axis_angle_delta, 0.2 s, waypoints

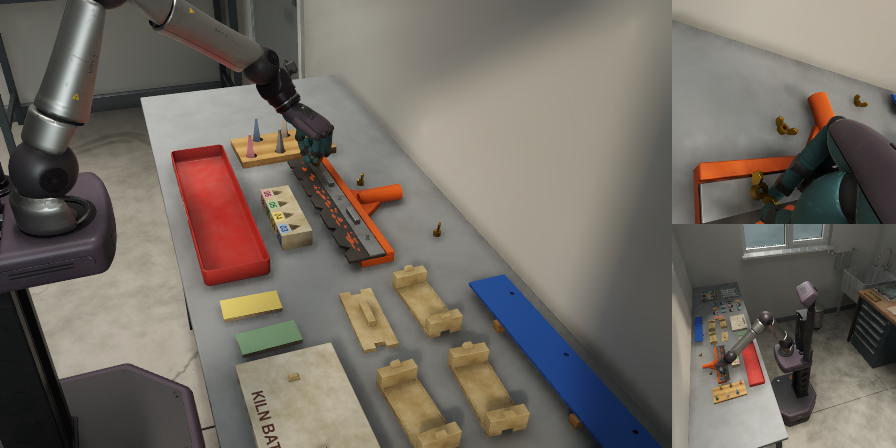R 598 60 898, 0 0 -100, 79 -61 0, 1, tips 16 29 124, 18 45 124, 7 44 70, -10 40 62, -21 39 56. Base. Camera 201 -1131 1578, 29 77 -56, 94 -34 1

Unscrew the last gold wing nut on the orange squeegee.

position: 0.2 0.0 0.2; rotation: 0.03 -0.05 1.00 10.5; gripper: 0.0; thumb: 0.0 1.1 -0.3; index: 0.2 -0.9 -0.4; middle: 0.0 0.0 -0.3; ring: 0.0 0.0 -0.3; little: 0.0 0.1 -0.2
base: 0.0 0.0 0.0
